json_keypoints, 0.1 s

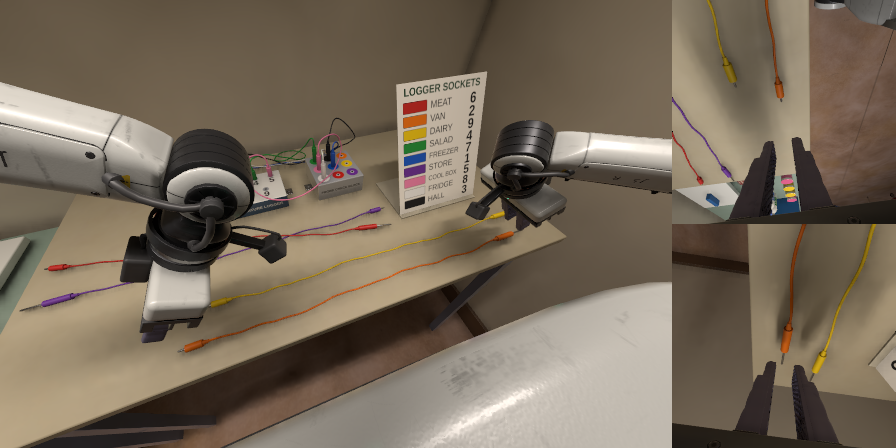R 327 -520 921, 1 -60 -80, 100 1 0, 21. L 321 173 975, 0 60 -80, -100 -1 -1, 21. Base. Camera 143 -26 1303, 61 -22 -76, -34 -94 0
{"right": {"points": [326.3, -447.1, 1016.3, 306.9, -519.7, 920.5, 347.6, -519.4, 920.7]}, "left": {"points": [321.7, 101.3, 1071.2, 301.1, 172.5, 974.6, 341.8, 173.0, 974.9]}, "base": [0.0, 0.0, 0.000]}

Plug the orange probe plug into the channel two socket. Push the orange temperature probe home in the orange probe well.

{"right": {"points": [326.4, -447.1, 1016.2, 307.0, -519.6, 920.5, 347.7, -519.3, 920.6]}, "left": {"points": [320.4, 101.7, 1031.0, 299.2, 173.2, 934.7, 340.0, 173.6, 934.7]}, "base": [0.1, 0.0, 0.000]}
